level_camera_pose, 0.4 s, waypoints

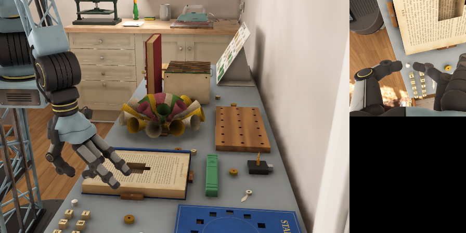R -249 495 797, 7 100 -2, 93 -7 -35, 24, tips 0 -25 158, 30 125 157, 0 22 160, -30 124 158. Base. Camera 1379, 0 38 92, 100 0 0
R438624449507600498593493465024t500500500i500500500m500500500r500500500 B500500500

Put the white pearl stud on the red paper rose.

R436632440508600497594492468024i500501500
